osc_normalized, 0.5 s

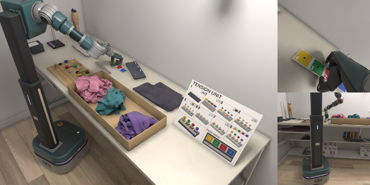R 523 -313 809, -1 0 -100, 91 -42 -1, 30, tips 15 16 108, 16 79 108, 6 43 74, -10 40 66, -21 39 59. Base. Camera -912 -1323 1827, 70 39 -60, 48 -87 0

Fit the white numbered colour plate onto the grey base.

[0.001, 0.003, -0.066, 0.000, 0.000, 0.000, 0.36, 0.000, 0.000, 0.000, 0.000, 0.000, 0.000, 0.000, 0.000, 0.000, 0.000, 0.000, 0.000, 0.000, 0.000, 0.000, 0.000, 0.000, 0.000]
